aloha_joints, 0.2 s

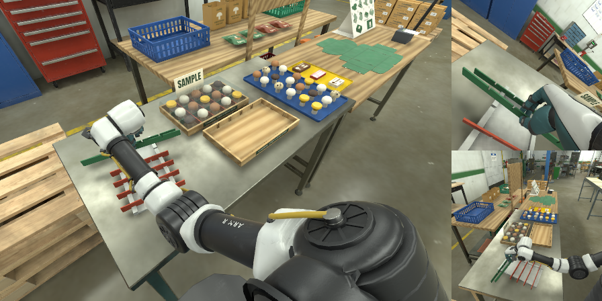R joints 44 -7 64 -16 -70 16, 672 -194 917, 3 -1 -100, 98 -21 3, 1, tips 15 37 125, 23 54 126, 7 52 125, -10 40 63, -21 40 56. Torso joints 369. Base. Head -43 46. Camera 63 -58 1471, 49 -47 -73, -68 -73 2
[0.771, -0.122, 1.120, -0.274, -1.216, 0.274, 0.01, 0.015, 0.037, 0.125, 0.023, 0.054, 0.126, 0.007, 0.052, 0.125, -0.010, 0.040, 0.063, -0.021, 0.040, 0.056, 0.369, 0.000, 0.000, 0.000, -0.751, 0.800]

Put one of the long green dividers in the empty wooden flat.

[0.759, -0.099, 1.149, -0.243, -1.229, 0.250, 0.00, 0.015, 0.040, 0.123, 0.023, 0.053, 0.125, 0.007, 0.051, 0.125, -0.010, 0.040, 0.064, -0.021, 0.040, 0.056, 0.369, 0.000, 0.000, 0.000, -0.748, 0.800]
